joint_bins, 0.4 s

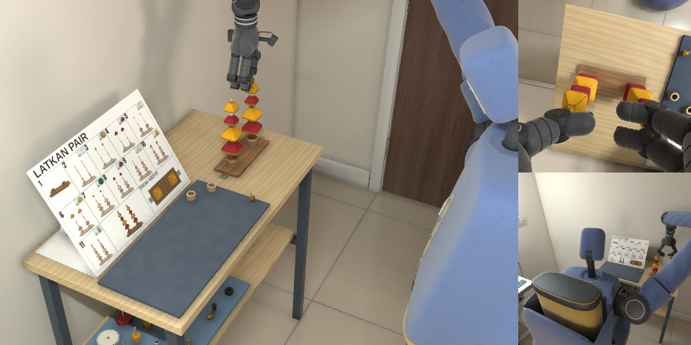R joints 140 32 -135 97 -73 37 46, 782 -290 1004, 1 -2 -100, -14 99 -2, 20, tips 0 -21 157, 15 21 160, -15 21 160. Torso joints 466. Base. Camera -3 1176 1945, 36 -71 -60, -89 -46 1

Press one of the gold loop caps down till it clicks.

128 128 128 127 127 129 127 36 128 127 129 128 128 128 128 128 128 128 128 128 128
